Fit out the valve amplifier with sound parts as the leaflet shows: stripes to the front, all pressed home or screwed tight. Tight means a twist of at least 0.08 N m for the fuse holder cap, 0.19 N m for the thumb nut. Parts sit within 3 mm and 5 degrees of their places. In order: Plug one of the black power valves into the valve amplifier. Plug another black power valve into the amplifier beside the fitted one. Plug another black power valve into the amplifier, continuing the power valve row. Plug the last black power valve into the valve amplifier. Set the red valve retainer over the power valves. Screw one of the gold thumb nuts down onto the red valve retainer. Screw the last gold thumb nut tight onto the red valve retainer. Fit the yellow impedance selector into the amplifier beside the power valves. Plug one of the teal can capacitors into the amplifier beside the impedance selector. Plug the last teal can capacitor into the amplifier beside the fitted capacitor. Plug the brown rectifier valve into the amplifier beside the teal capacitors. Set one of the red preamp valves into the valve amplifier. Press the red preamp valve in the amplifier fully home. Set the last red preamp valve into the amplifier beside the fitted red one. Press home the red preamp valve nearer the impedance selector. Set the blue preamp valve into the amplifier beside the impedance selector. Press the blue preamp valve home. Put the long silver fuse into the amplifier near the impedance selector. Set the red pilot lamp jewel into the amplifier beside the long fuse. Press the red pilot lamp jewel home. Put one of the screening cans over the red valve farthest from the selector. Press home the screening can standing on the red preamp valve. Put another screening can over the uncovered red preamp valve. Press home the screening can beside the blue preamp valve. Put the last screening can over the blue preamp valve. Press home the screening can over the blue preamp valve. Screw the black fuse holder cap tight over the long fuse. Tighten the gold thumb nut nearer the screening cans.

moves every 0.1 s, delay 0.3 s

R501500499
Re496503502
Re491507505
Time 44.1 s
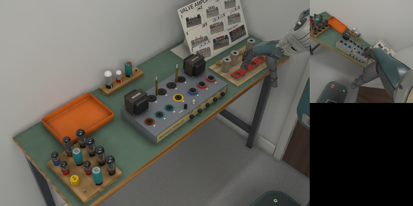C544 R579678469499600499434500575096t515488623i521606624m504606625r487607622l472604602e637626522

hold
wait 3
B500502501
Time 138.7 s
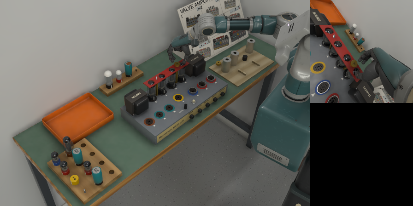C544 R522748576499600501406499533034t516522625i524571626m506571625r490540566l479539559e628701568

R531499510t504504499
R521500537t501501500
R498502539t499500500
R477502522m499494499e475498502
R469500487m500499500
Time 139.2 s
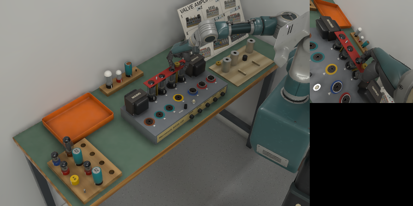C544 R524747565499600502405498533037t516523624i523571625m508578627r490540566l479539559e630700568

R476499463
R488498467m500501500
R493498482t513509500
Rt507508500
Rt501502500
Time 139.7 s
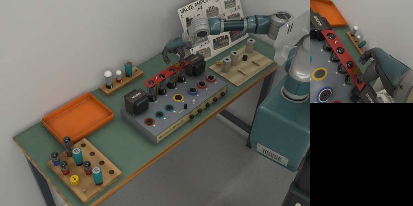C544 R518748572500600501406500534037t507519624i524571625m506570625r490540566l479539559e623700568

Rt499500500
hold
R501499498t499499500
R502499499
hold
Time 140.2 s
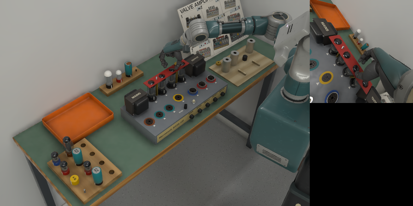C544 R515748566499600501406499533033t516523624i524571625m506571625r490540566l479539559e621700568

hold
hold
R517499492
R533499490
R534499511
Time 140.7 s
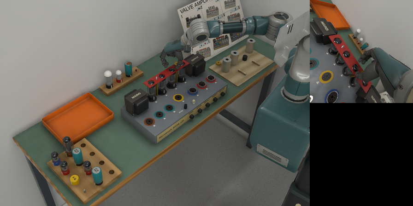C544 R516748566499600501406499533034t515522624i524571625m506571625r490540566l479539559e621700568

R521499534
R497502537m498489498e496497501
R477502522m499493499
R468500488m500499500
R477499462
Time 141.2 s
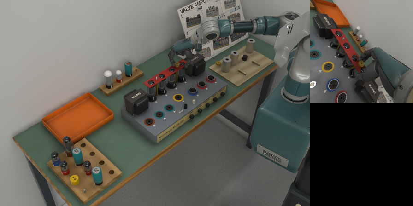C544 R526747568498600501405498532041t515522624i525575626m507581627r490540566l479539559e633700568

R504498461
R525498474t510507500
R532500510
R522500536t501501500
R498502539t499500500m498491498e497497501
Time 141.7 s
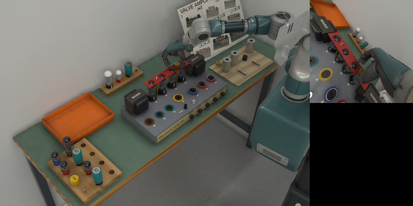C544 R518748567500600501406499533040t509516624i524571625m506571625r490540566l479539559e624700568

R477502523m499493498e474497501
R469499488m500499500
R478500461
R505499461
R525498475t510507500
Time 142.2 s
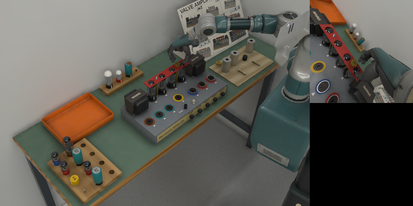C544 R524748576499600501406499533035t515522624i524572625m506572625r490540566l479539559e628699568

R532499510
R522500536t501501500
R498502539m498491498e497498501
R477502523m499493498
R469499487m500499499
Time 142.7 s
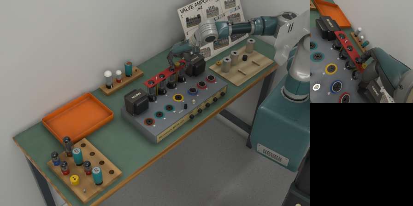C544 R525747565498600502405498532038t516522624i524571625m508580627r490540566l479539559e631700568

R478499461
R505499461m500501501
R525498475t510508500
R532499510t503504500
R522500536t500501500e523497499
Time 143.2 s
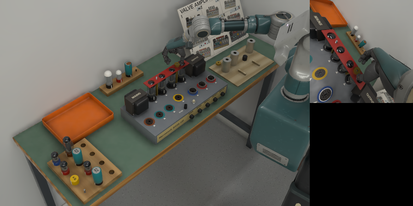C544 R518748570500600501406500534040t507515624i524571625m506571625r490540566l479539559e623699568

R498502539m499491498
R478502523m500494498
R470501487m500499499
R478499462
R504498461
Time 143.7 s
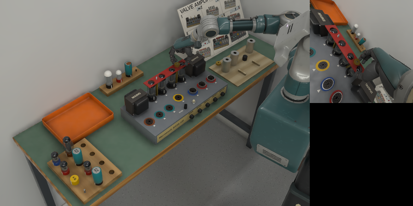C544 R525748575499600501406499533035t515523624i524573626m506572626r490540566l479539559e632699568

R525498473t513505501
R531499509t505504500
R523499534t501501500e524497499
R504501526e503496500
R488502505t499500500m499490498e485499502
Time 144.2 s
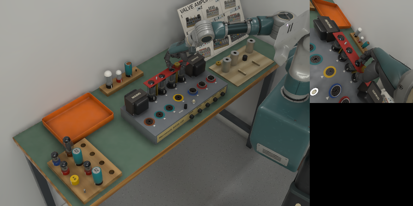C544 R522748564499600502406499533035t514521624i524571625m506571625r490540566l479539559e628700568

R485501491i498493499m500498500e483501502
hold
Ri500499500
Ri501501500m500501500
hold
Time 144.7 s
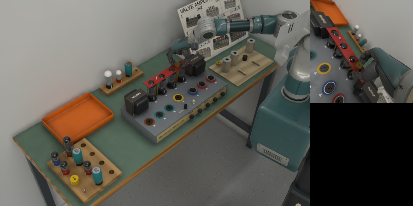C544 R523748571499600501406499533034t515522624i524572625m506571625r490540566l479539559e629699568

Ri500501500
hold
hold
R499500498
R498500497
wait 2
